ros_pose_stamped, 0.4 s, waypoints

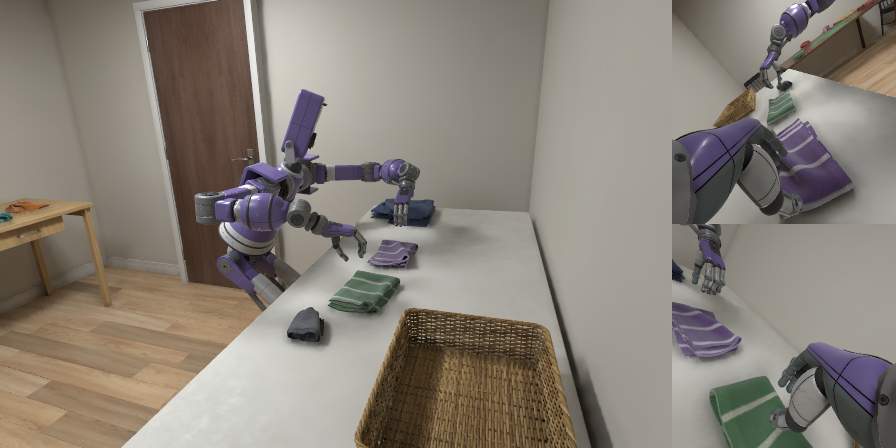R 495 -383 908, 28 13 -95, 86 40 31, 32, tips 15 23 124, 21 70 125, 4 70 125, -13 70 122. L 562 42 894, 0 -12 -99, 0 99 -12, 57, tips 15 -11 124, 21 -83 125, 4 -83 125, -13 -83 121. Base. Camera 878 -1534 1393, -34 89 -30, 94 34 -5
right_pose: {position: {x: 0.4953, y: -0.3826, z: 0.9084}, orientation: {x: 0.532, y: 0.832, z: 0.132, w: 0.084}}
right_gripper: {position: 0.0320}
right_thumb: {thumb_x: 0.0148, thumb_y: 0.0233, thumb_z: 0.1242}
right_index: {index_x: 0.0212, index_y: 0.0704, index_z: 0.1251}
right_middle: {middle_x: 0.0042, middle_y: 0.0702, middle_z: 0.1254}
right_ring: {ring_x: -0.0127, ring_y: 0.0704, ring_z: 0.1216}
left_pose: {position: {x: 0.5616, y: 0.0419, z: 0.8936}, orientation: {x: 0.002, y: -0.998, z: 0.060, w: 0.000}}
left_gripper: {position: 0.0568}
left_thumb: {thumb_x: 0.0153, thumb_y: -0.0111, thumb_z: 0.1241}
left_index: {index_x: 0.0210, index_y: -0.0827, index_z: 0.1249}
left_middle: {middle_x: 0.0038, middle_y: -0.0831, middle_z: 0.1249}
left_ring: {ring_x: -0.0127, ring_y: -0.0831, ring_z: 0.1212}
base: {forward: 0.0000, left: 0.0000, turn_left: 0.000}

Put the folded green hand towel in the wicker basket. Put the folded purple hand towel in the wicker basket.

right_pose: {position: {x: 0.5002, y: -0.3747, z: 0.9063}, orientation: {x: 0.610, y: 0.778, z: 0.122, w: 0.086}}
right_gripper: {position: 0.0499}
right_thumb: {thumb_x: 0.0148, thumb_y: 0.0143, thumb_z: 0.1242}
right_index: {index_x: 0.0212, index_y: 0.0794, index_z: 0.1251}
right_middle: {middle_x: 0.0042, middle_y: 0.0792, middle_z: 0.1254}
right_ring: {ring_x: -0.0127, ring_y: 0.0796, ring_z: 0.1216}
left_pose: {position: {x: 0.5618, y: 0.0408, z: 0.8920}, orientation: {x: 0.001, y: -0.998, z: 0.066, w: -0.001}}
left_gripper: {position: 0.0478}
left_thumb: {thumb_x: 0.0153, thumb_y: -0.0203, thumb_z: 0.1236}
left_index: {index_x: 0.0210, index_y: -0.0771, index_z: 0.1249}
left_middle: {middle_x: 0.0038, middle_y: -0.0799, middle_z: 0.1255}
left_ring: {ring_x: -0.0127, ring_y: -0.0801, ring_z: 0.1212}
base: {forward: 0.0000, left: 0.0002, turn_left: 0.000}
